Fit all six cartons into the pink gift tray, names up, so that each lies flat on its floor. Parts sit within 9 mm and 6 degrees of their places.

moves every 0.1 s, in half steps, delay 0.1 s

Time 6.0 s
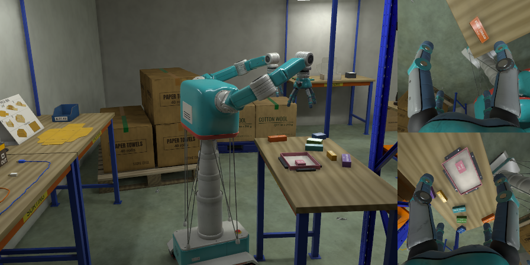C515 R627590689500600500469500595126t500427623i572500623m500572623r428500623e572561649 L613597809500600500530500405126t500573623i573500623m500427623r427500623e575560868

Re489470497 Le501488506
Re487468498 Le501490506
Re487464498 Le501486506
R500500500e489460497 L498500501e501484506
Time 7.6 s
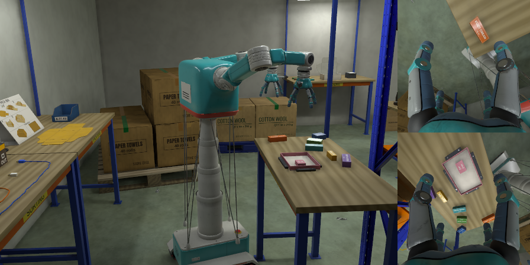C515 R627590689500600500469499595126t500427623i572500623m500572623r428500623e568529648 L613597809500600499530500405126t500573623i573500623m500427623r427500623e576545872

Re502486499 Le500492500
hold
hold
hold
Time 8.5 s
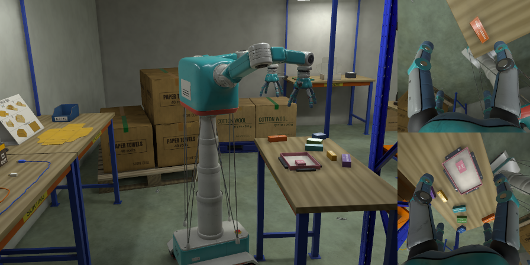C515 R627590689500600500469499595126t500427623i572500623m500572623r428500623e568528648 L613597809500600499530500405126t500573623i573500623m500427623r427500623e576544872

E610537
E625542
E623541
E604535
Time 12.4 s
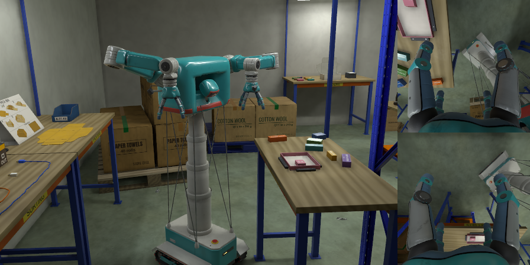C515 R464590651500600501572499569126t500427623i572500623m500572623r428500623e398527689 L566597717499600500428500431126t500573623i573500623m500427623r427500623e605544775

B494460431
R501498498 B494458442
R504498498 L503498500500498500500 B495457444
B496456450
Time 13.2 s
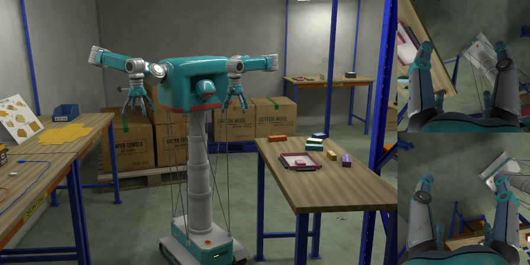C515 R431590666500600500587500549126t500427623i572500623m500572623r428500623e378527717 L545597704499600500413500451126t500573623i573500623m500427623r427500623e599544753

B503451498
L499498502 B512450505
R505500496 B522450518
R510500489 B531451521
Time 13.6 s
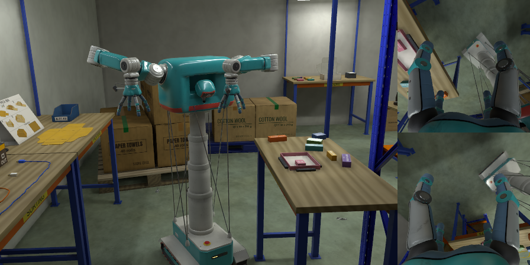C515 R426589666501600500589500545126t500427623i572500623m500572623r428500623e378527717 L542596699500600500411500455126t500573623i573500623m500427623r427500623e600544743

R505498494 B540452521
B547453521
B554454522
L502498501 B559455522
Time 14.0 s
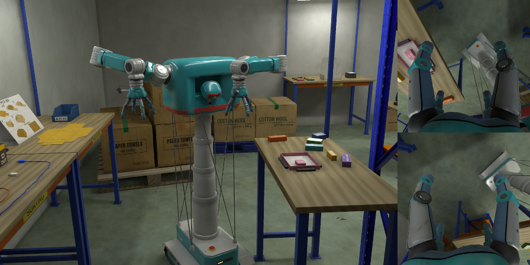C515 R435590648500600500589500545126t500427623i572500623m500572623r428500623e387527698 L552597681500600500411500455126t500573623i573500623m500427623r427500623e609544725

B563456522
B566457522
B567458522
B566459522
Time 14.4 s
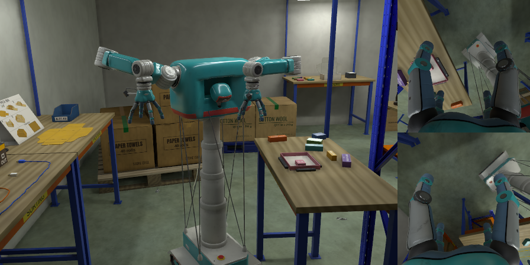C515 R448590623500600500589500545126t500427623i572500623m500572623r428500623e400527672 L565597656500600500411500455126t500573623i573500623m500427623r427500623e623544699

B562460522
B559461522
B553462522
B546463522
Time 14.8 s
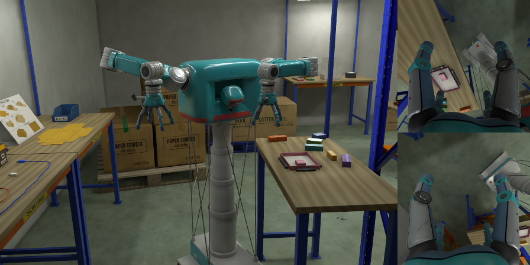C515 R460590599500600500589500545126t500427623i572500623m500572623r428500623e412527650 L577597632499600500410500456126t500573623i573500623m500427623r427500623e634544676

B537463523
B528464523
B518464523
hold
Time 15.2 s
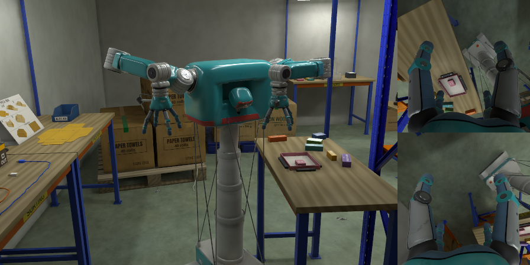C515 R467590586500600500589500545126t500427623i572500623m500572623r428500623e417527638 L583597618499600500410500456126t500573623i573500623m500427623r427500623e640544664

B501464527
B500465522
B501467521
B502467535
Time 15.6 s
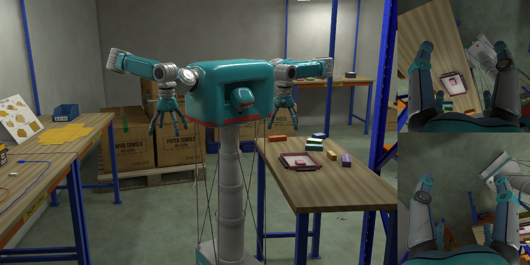C515 R473589581500600500587500549126t500427623i572500623m500572623r428500623e421527630 L588597619499600500412500452126t500573623i573500623m500427623r427500623e642544668

B503467547
R503496502 L503498502 B505468557
B506470568
B507471579
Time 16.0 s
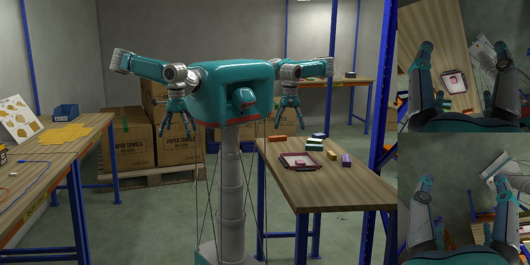C515 R486589573500600500582500557126t500427623i572500623m500572623r428500623e431528615 L597597621500600500417500444126t500573623i573500623m500427623r427500623e647544677

R504500498 B508473587
R503498500 L502498501 B509475592
L500498503 B509477596
R501498501 B510480599
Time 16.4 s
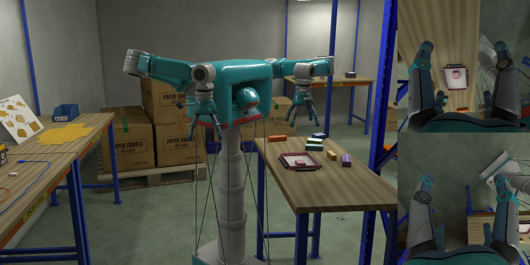C515 R515590561500600500570500572126t500427623i572500623m500572623r428500623e454528590 L614597630500600500430500429126t500573623i573500623m500427623r427500623e652544695

B512483599
B513485600
R502498499500498500500 L502498499 B513487604
B514490602
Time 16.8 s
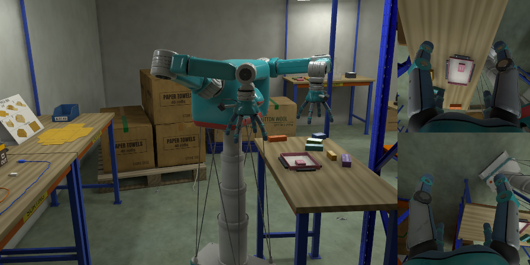C515 R552590554500600500550499587126t500427623i572500623m500572623r428500623e487528568 L632597645500600500449500414126t500573623i573500623m500427623r427500623e654544718

B514493596
B515496592
R498498501 B515499585
B515501579
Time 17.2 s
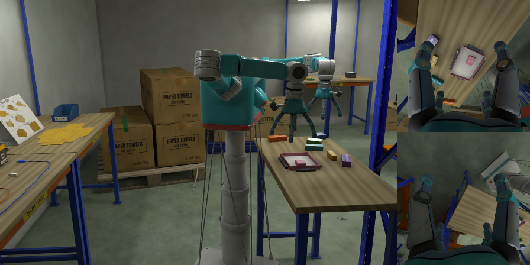C515 R591590557500600500527500596126t500427623i572500623m500572623r428500623e524528554 L646597665500600500472500404126t500573623i573500623m500427623r427500623e650544740

B514503572
R498498500 B513505563
B511507552
B509509541
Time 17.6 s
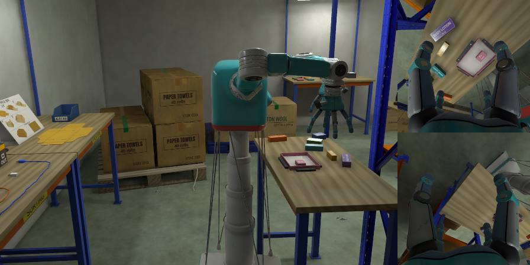C515 R624590566500600500506500600126t500427623i572500623m500572623r428500623e557528549 L656597683500600500493500400126t500573623i573500623m500427623r427500623e644544756

R498498500500502500500 B507510530
R496498498 L498498498 B506512520
B504513514
R494496498 L496496498 B502514507
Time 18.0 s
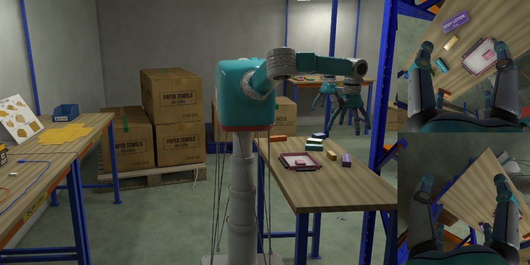C515 R640590572500600500497500600126t500427623i572500623m500572623r428500623e571528549 L660597691499600500502500400126t500573623i573500623m500427623r427500623e641544762

hold
hold
hold
L500498500
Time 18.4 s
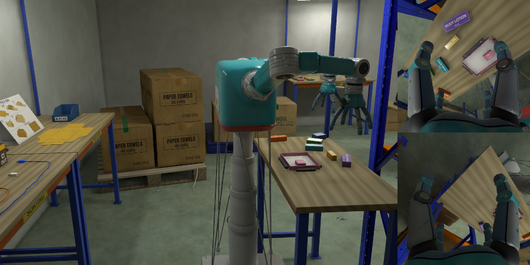C515 R639590572500600500497500600126t500427623i572500623m500572623r428500623e571527549 L659597691500600500502500400126t500573623i573500623m500427623r427500623e641544762

hold
hold
B500500500
Li504500498r496500498
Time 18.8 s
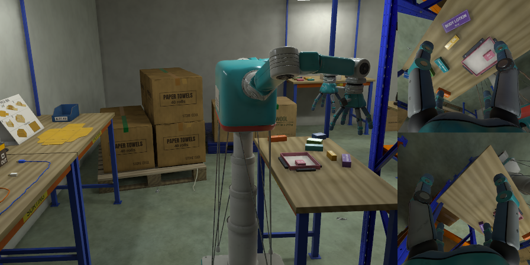C515 R640590572500600500497500600126t500427623i572500623m500572623r428500623e571527549 L660597692500600500502500400126t500573623i573500623m500427623r427500623e641544762

Li511500494r489500494
Li516500491r484500491
R498498500 Li518500488r482500488
Li514500491r486500491
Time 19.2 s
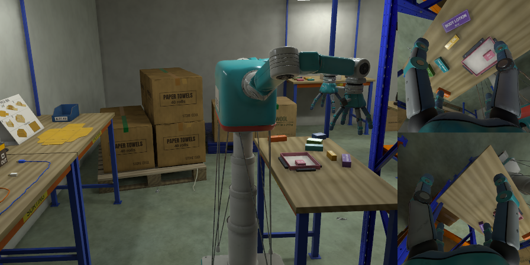C515 R640590572500600500497500600126t500427623i572500623m500572623r428500623e571527549 L660597692500600500503500400126t500573623i585500617m500427623r415500617e641544762

Li509500493r491500493
Li504500497r496500497
hold
hold
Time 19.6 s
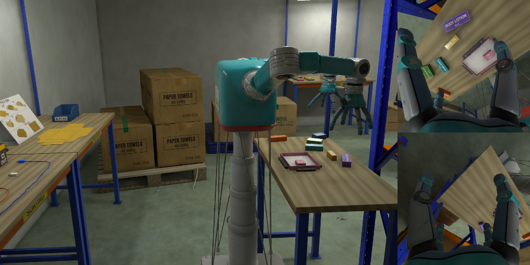C515 R640590572500600500497500600126t500427623i572500623m500572623r428500623e571527549 L660597692500600500502500400126t500573623i596500609m500427623r404500609e641544762

Ri504500498r496500498
Ri512500494r488500494
Ri512500494r488500494
Ri515500491r485500491
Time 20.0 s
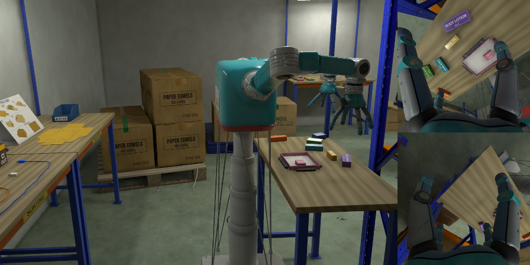C515 R640590572500600500497500600126t500427623i579500620m500572623r421500620e571527549 L660597692500600500502500400126t500573623i596500609m500427623r404500609e641544762

Ri513500491r487500491
Ri511500492r489500492
hold
hold
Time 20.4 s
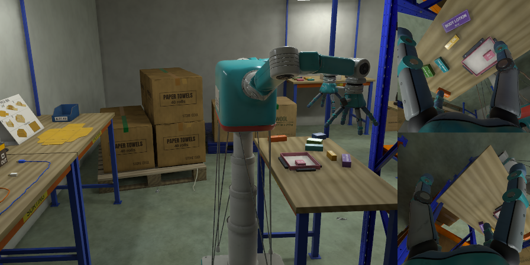C515 R640590572500600500497500600126t500427623i594500610m500572623r406500610e571527549 L660597692500600500502500400126t500573623i596500609m500427623r404500609e641544762

R498498502500498500500t500504500i501500499m500496500r499500499 L498498502t500496500m500504500
R500498506500494500500t500512500m500488500 L498498506t500488500m500512500
R505496518500490500500t500512500 L495498518502500498500t500488500m500512500
R511496532500486500500t500510499m500490499 L493498530t500490500m500511500
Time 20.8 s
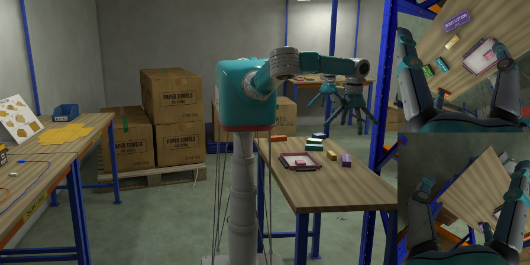C515 R640590573500600500494500600115t500436624i596500609m500564624r405500609e572528549 L659597693500600500502500400115t500564624i596500609m500436624r404500609e641544764

R517498545500484500500t500507500m500490500 L491498542502502498500t500493500m500511500
R520498551500484500500t500505500m500489500 L490496550t500495500m500511500
R520498553500484500500t500505500m500488500 L492496554t500495500m500511500
R520498555500484500500t500506500m500489500 L494498554502500498500t500494500m500511500
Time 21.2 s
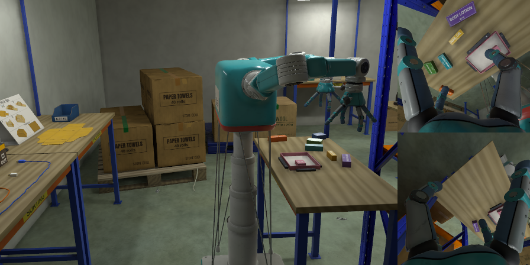C515 R644590583500600500482499598093t500445623i596500609m500552623r405500610e581536548 L658597702501600501502501400093t500555624i596500609m500449624r404500609e640544774

R520498557500484500500t500507500m500488500 L494498554t500493500m500505500
R522496557500482500500t500508500m500488500 L494498554t500492500m500504500
R522496555500482498500t500508500m500490500 L496496556502502498500t500492500m500504500
R520498555500484498500t500508500m500495500 L498498554t500503500m500502500
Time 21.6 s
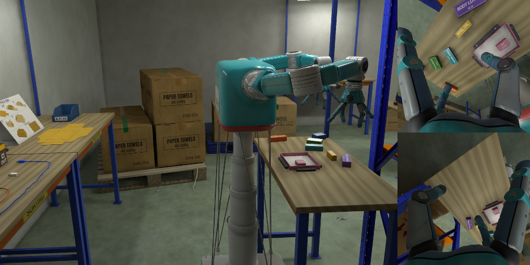C515 R649589595500600500470500595071t500454623i596500609m500538623r405500610e594544550 L657597714502600502501502400077t500546624i596500609m500456624r404500609e638543784

R520498555500484500500t500510500m500496500 L498498552t500498499i498500501m500510498r502500501
R520498555500484500500t500502500m500495499 L500496552502500498500t500497500i500500499m500501500r500500499
R520498553500484500500t500505499i497500502m500489498r501500500 L504496554t500496500i501500499r499500499
R520498553500484500500t500503500i500500499m500499500r499500499 L504498554502500500500m500500501
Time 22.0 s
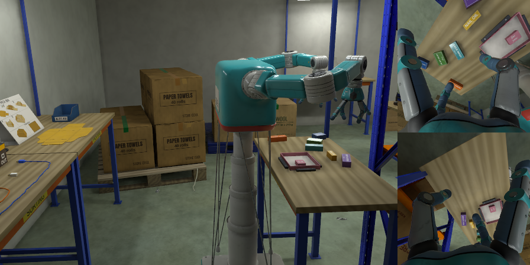C515 R653590607500600500458500591057t500462623i596500609m500532623r405500610e607550555 L658597725504600503501503400069t500543623i595500609m500461623r405500609e634543794

R520498555500484500500t500505499i499500500m500497499 L504498554502502500500t500498500i501500500m500499500r500500501
R520496555500484500500t500503500i502500498m500505501r498500498e547500533 L504498552502502498500r500500501
R520498555500484500500i502500499r497500497e543488533 L506498554502500498500
R520496555500484498500e541496533 L508498554502500498500
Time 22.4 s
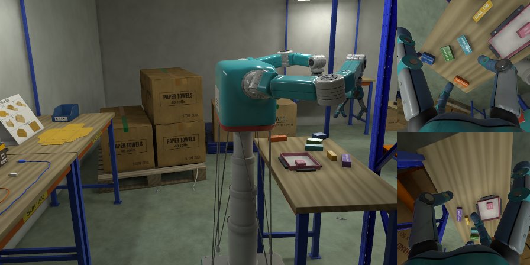C515 R658589619500600500448500585050t500467623i595500609m500530623r407500611e617550562 L659597737505600504500504400068t500541623i597500608m500460623r403500608e629543803

R520498555500484498500r498500498e541498537 L510496552502500498500r499500499
R520498555500484500500e539484539 L512498552502500498500
R520496555500484500500 L514500554502502498500
R520496555502484500500r498500498 L514502554502502498500
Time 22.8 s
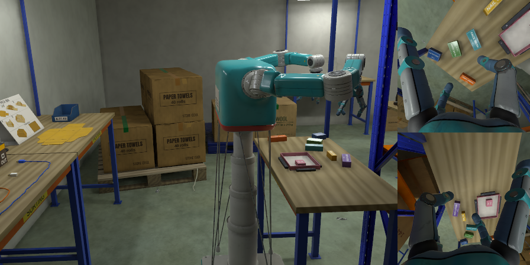C515 R663590631500600500438500578052t500467623i597500608m500533623r408500612e626548571 L662597749506600506500506400068t500541623i596500608m500460623r405500610e624543811

R520498555500484500500 L516514555502500498500
R520500553500484500500r498500498 L516532553502500498500
R520506555500484500500r498500498 L518556555
R520518555500484498500 L520576555502500498500
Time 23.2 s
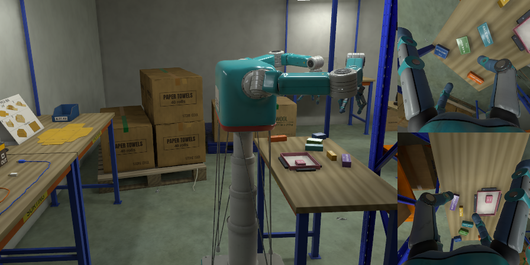C515 R668590642499600500429500570052t500467623i597500608m500533623r409500613e634550582 L666602760507599507499507400068t500541623i596500608m500460623r405500609e619546816

R520540555500484498500 L522586555
R520562553502484500500r496500497 L522586553502502498500
R520578553502484500500 L522586553502502498500
R520586555500484500500 L524590553
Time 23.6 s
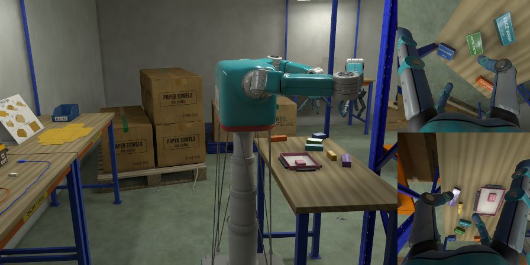C515 R673601654499600500420499561052t500467623i597500608m500533623r409500613e639557592 L672621772508599508498508400068t500541623i596500608m500460623r405500609e617555819

R520588555500484498500r497500497 L526588553502500496500
R520590555500484498500r497500497 L526586553
R520590553500484500500r497500497 L525574545502502498500e502534492
R520588553500484500500 L521558537502502498500e508524488
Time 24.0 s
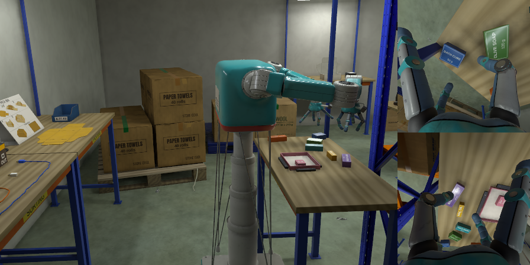C515 R678621666500600500414500550052t500467623i597500608m500533623r407500611e642567605 L678641784510599509498509400068t500541623i596500608m500460623r405500609e617564818

R520588555500484498500 L511536522e502516494
R520584553500484498500 L504516510
R517572547500484498500 L500502504500500498500
R513558536502486498500
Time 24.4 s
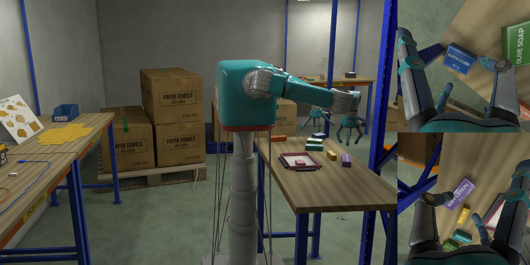C515 R682640678500600500408500539052t500467623i597500608m500533623r407500611e643575620 L680648788510599510498510401068t500541623i596500608m500460623r405500609e617566817

R507536522502488500500
R504516510500492500500
R500504504
hold
